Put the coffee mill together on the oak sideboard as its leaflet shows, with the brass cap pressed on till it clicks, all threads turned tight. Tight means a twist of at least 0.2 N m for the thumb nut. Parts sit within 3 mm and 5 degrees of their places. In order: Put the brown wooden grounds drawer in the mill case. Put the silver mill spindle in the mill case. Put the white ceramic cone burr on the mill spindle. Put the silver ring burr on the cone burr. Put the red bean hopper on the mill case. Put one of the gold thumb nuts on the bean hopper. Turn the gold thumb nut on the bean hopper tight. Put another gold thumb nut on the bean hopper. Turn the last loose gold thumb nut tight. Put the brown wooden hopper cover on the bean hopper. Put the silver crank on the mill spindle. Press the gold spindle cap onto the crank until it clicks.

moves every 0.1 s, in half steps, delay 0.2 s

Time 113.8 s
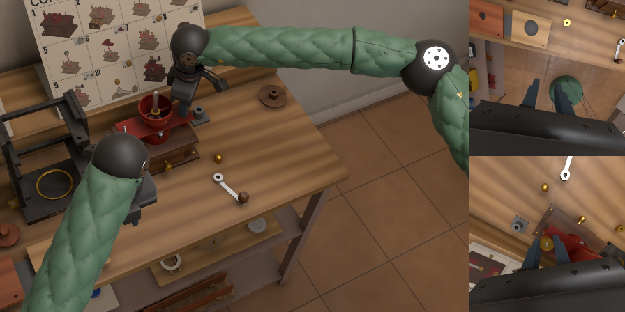C555 R504789478500600500456500410026e629715459 L478756380499600500588501547030e449744265

R501494497502608499500
R501494497500610500500
R501494497500610500500
R501494497500610500500
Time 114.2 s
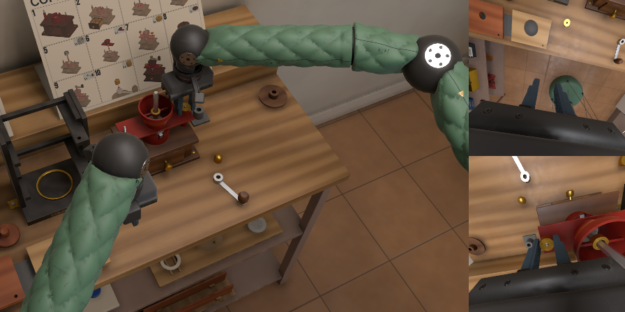C555 R504789478500600500406500467026e628710456 L478756380499600500588501547030e449744265

R501494497500608500500e473484475
R501494497502608499500
R501494497502608499500
R501494497500608500500
